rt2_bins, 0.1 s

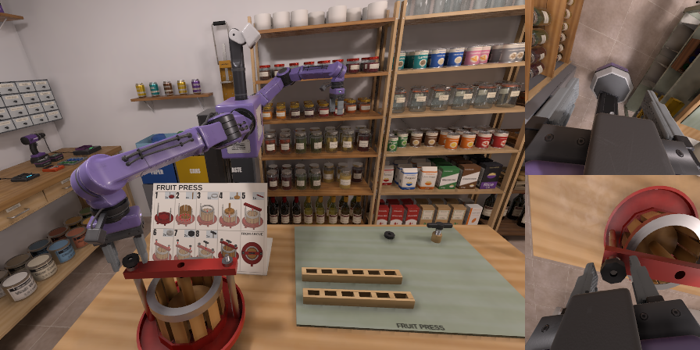R -98 -815 240, 0 0 -100, 89 46 0, 49. L 541 216 370, 1 0 -100, 22 -98 0, 94. Base. Camera 274 -1226 625, -11 91 -40, 99 9 -7

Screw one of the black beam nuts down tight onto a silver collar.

0 128 128 128 128 128 128 116 128 128 128 128 128 128 0 128 128 128
